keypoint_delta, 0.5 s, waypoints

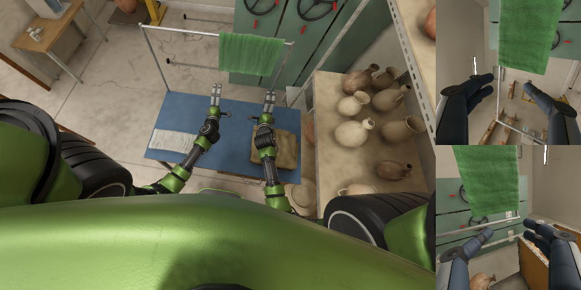R 244 649 498, 15 -37 92, -6 -93 -37, 50, tips 0 -34 145, 12 33 146, -12 33 147. L 0 648 536, 14 -37 92, 6 93 36, 49, tips 0 34 145, 12 -33 147, -12 -33 147. Base. Camera 1807, 0 94 35, 100 0 0

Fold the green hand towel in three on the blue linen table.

R498587500501503502500495499t500500500i500500500m500500500 L499587500501500501500500501t500500500i500500500m500500500 B500500500
